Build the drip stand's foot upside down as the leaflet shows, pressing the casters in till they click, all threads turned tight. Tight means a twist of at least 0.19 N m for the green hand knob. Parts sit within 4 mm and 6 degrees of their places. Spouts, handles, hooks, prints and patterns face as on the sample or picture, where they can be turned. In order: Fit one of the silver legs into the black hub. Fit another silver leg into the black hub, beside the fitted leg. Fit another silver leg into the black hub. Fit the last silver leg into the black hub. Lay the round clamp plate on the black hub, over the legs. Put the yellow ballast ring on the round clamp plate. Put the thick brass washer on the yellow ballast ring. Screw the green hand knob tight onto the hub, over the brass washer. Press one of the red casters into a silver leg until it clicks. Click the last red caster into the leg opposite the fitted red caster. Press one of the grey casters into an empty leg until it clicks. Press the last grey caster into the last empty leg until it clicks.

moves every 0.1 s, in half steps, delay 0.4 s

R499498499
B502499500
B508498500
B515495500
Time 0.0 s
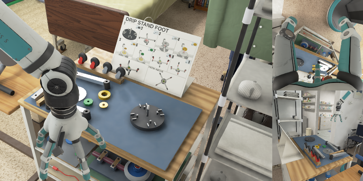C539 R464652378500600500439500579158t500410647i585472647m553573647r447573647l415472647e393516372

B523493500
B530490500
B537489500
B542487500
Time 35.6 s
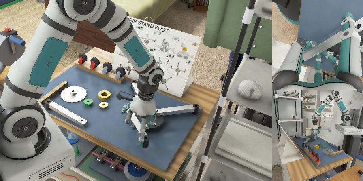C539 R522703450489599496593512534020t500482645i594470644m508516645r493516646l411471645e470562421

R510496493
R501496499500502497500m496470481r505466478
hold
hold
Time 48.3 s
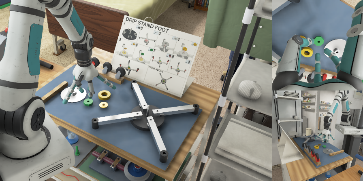C539 R449699507502600500447501585041t500471646i612464630m517523646r483524646l388463630e436559439

R481512515
R496506504501498501500
R499500499
hold
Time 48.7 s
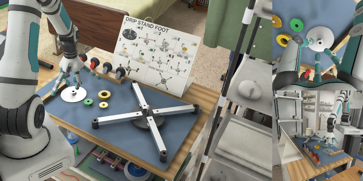C539 R437701518500600500440501580042t500471646i612464629m517523646r483524646l389464631e432564447

hold
hold
hold
hold
R502496496
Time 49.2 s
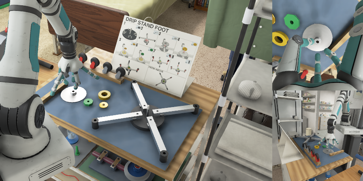C539 R436702518500600500440500580042t500471646i613464629m517523646r483524646l389464631e431565448

hold
R500498497
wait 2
R500502497
R500508497
R499520499
R500532500
R499538499
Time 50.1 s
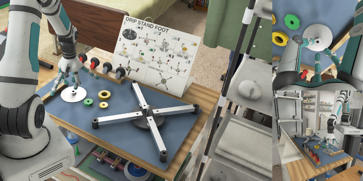C539 R437702518500600500440500580042t500471646i613464629m517523646r483524646l389464631e431565448

R499538499
R500530497t500504500m498497500r502497500
R500518497t500507500m496494500r504494500
Rt500510500m494492500r506492500
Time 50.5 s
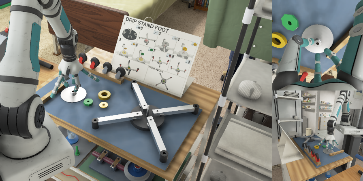C539 R436708519500600500440500580042t500471646i613464629m517523646r483524646l389464631e432568452

Rt500511500m494491500r507491500
Rt500506497i499500501m497495497r504495497l499500499
Rt500517489i497501503m491488491r509488491l501501501
R499494499t500529477i495501504m484478481r515478481l504501503
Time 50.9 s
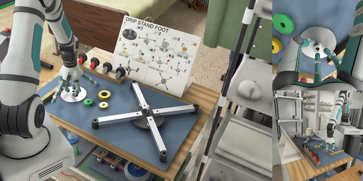C539 R436713519500600500440500580030t500477646i613464629m513519646r486519647l389464631e432571455

R501486499t500533473i494502505m482475478r518475478l506502505
R501464499t500533474i494502505m481474477r519475478l506502505
R503440494i494502505l504501503
R517418489t500531476i494502504
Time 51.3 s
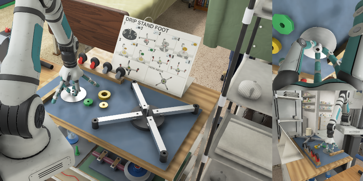C539 R436714518500600500440500580022t500481645i611464630m511516645r489516645l391465632e432571455

R537410482i494502504l502501501
R565418470i494502504m481473477
R588432459i494502504l503501502
R604456453i493502504l505501503
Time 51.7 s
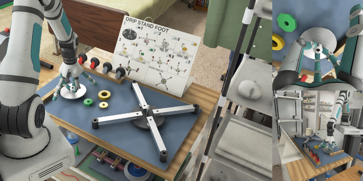C539 R438703518500600500440500580021t500483644i603466637m511516645r488515645l399467639e432565448

R611476452i493502504r520476478
R612490450i494502503l503501502
R612494450i495502503m481473476l502501501
R612496450
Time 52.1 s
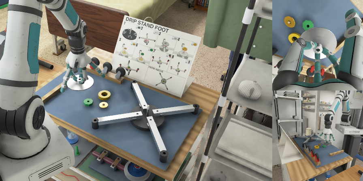C539 R452690512499600500440499580021t500483644i597468641m511516645r488515645l401468640e438558436

R612496450
R612496450l502501501
R612496450
R611498449
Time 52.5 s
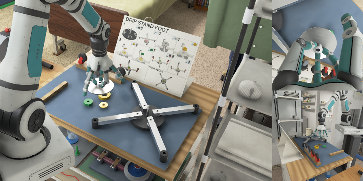C539 R479688500499600500440499580021t500483644i590471645m511516645r489515645l406469643e446557432

R609498450
R598500455
R585504462t500530477r520476478l502500501
R556508475
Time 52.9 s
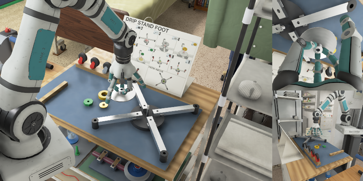C539 R500688491499600500440499580021t500483644i589471645m511516645r489515645l407470644e455559430

R530510486
R510506493
hold
hold
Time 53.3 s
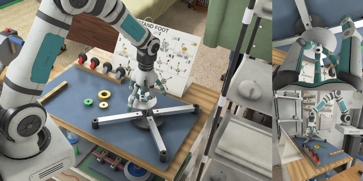C539 R520690483499600500440499580021t500483644i589471645m511516645r489515645l408470644e464562429

hold
R500496497501500501500
R503500497503500506500m479473475r520476478
R503502497503500506500
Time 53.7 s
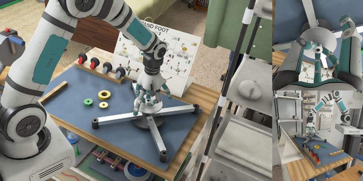C539 R523692482500600500440500580021t500483644i589471645m511516645r489515645l409470645e465563429

R501506499
R499508499
R499508496
R499506496
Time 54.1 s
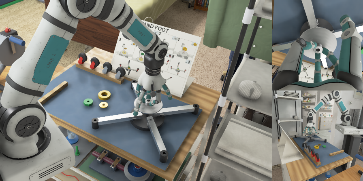C539 R523692482497600501440497580021t500483644i589471645m511516645r489515645l409470645e466564429

R500506497
R500506497
R500506497t500530478r521477478
R500506497
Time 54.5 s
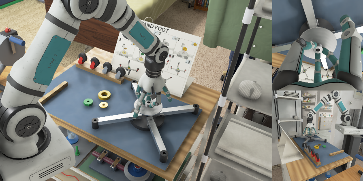C539 R523695482497600501440497580021t500483644i589471645m511516645r489515645l409470645e467565430

R499508499
R499508499
R500508497
R500506497
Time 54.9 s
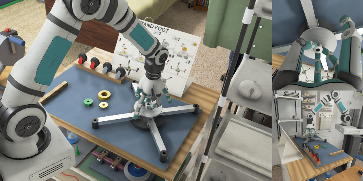C539 R523698482497600501440497580021t500483644i589471645m511516645r489515645l409470645e468566431

R500506497
R499506499
R500506497
R500506497
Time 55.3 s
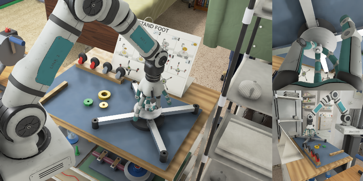C539 R523700482497600501440497580021t500483644i589471645m511516645r489515645l409470645e469567432

R500506497
R499504499
R499500499
hold
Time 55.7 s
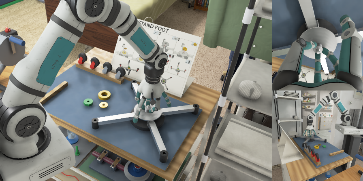C539 R523702482497600501440497580021t500483644i589471645m511516645r489515645l409470645e470568433

Rm478473474r521477478
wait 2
R500500497t500519488m486482486r514485488
R500498497t500503498m497497498r503497498
Rt500499500m500501500r500501500
R499496496
R499490496t500500499m500500499r500500499
R499480499t500501499r501499499
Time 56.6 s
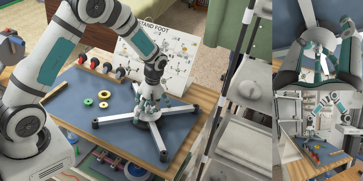C539 R523703482497600501440497580023t500481645i589471645m512516646r489516645l409470645e471568433

R494460503500504500500t500498499m501501499r499501499
R484444507500510500500t500493500i507498497m504506500r496505500l494498496
R462444521500526500500t500488502i513496492m507509501r493509501l488496492
R441456539500542500500t500486502i515495491m508511501r492511501l484495489
R419476557499556499500t500486501i513496491m508511501r491511501l486496490
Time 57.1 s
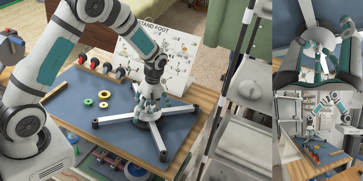C539 R523700482497600501440497580025t500480644i589471645m512517645r488517645l409470645e469566432

R404492565497566500500t500487501i512496491m508510501r492511501l490497493
R398502570500570500500i508497493l493498494
R398508570500572500500i506498495
R398524570500572500500m501502500
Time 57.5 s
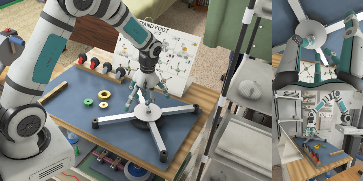C539 R514690489498600502460497592048t500467646i602467638m519526646r482526646l397466637e460562431

R401540567500570500500i502499498r499501500
R412548561500562500500l499500499
R426546550501552501500
R452534531501534501500
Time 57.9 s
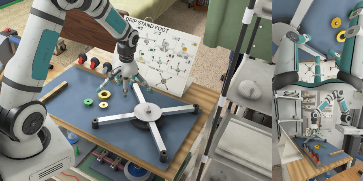C539 R489693506500600501517499599070t500457647i612464630m525534647r475535646l388464630e452562439

R477518513501518501500
R493506501
hold
hold
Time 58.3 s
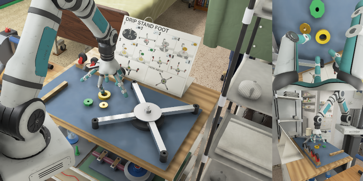C539 R474702516500600500550500586070t500457647i613463629m525535647r475535646l388464629e448568448

R499502499
R500510500
R500522500
R499532499
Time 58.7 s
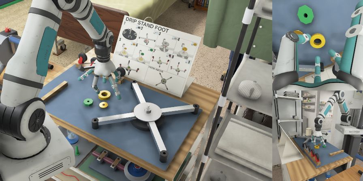C539 R473703517500600501554500584070t500457647i613463629m525535647r475535646l388464629e448568449

R500538497
R500536497t500502500m499499500r501499500
R500528497500500500500t500505500m497496500r503496500
R499516499t500509500m495493500r505493500
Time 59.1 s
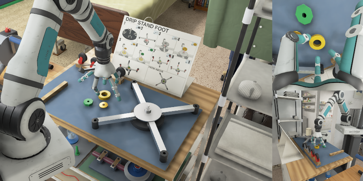C539 R473708518500600501554500584070t500457647i613463629m525535647r475535646l388464629e448571452

Rt500511500m494491500r506491500
Rt500502500m499499500r501499500
Rt500510496i499501501m495493497r505493497l502500502
R502496496t500524487i496501503m487483490r513482490l503501503
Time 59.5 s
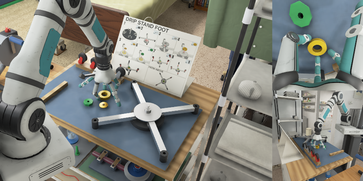C539 R473714518500600500554500584062t500461647i613463629m523532647r477532646l388464629e450574455

R507492493t500536477i494502506m480473482r520472482l506502505
R516482488t500536477i494502505m480473482r521471481l506502505
R536458472500502500500i494502505r521470481l506502505
R558434454t500534479i494502505l506502505
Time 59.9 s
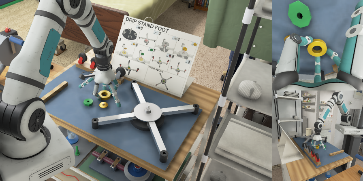C539 R473715518500600500554500584052t500467646i611464631m520527646r479529646l389464630e450574455

R581418438500504500500i494502505l506502504
R595414428500506500500i494502504l506502504
R600424426500506500500m480474482l506502504
R600440426500504500500i498501501l507502504
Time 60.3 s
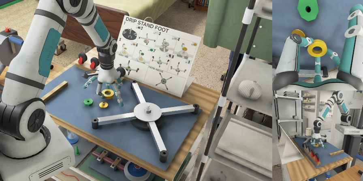C539 R480707512500600500555500584050t500469645i604466636m519526645r480529646l395466636e452569449

R600464426499504499500i496501502l507502504
R599484427499506499500i495502503m479474482l507502504
R587498435r521470480l506502503
R573506446499504499500i496502502
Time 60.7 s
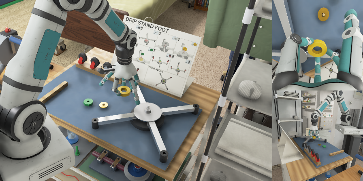C539 R501692497499600501558499581050t500469645i598468641m519526645r480529646l403468641e456562435

R545510463
R522512480i497501501
R507506493i497501501
R503500497
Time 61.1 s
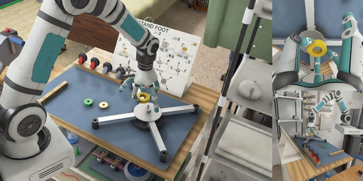C539 R520691484499600501561500580050t500469645i594470643m519526645r479529646l410471645e463562430

hold
hold
R499498499
R496500498501500499500
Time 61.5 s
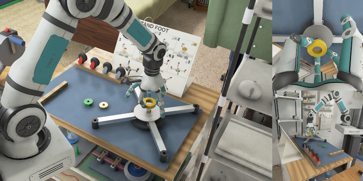C539 R523693482500600500561500579050t500469645i589471645m519526645r479529646l411471645e465563430

R496504498
R497506500
R499508499
R500508497
R499508496
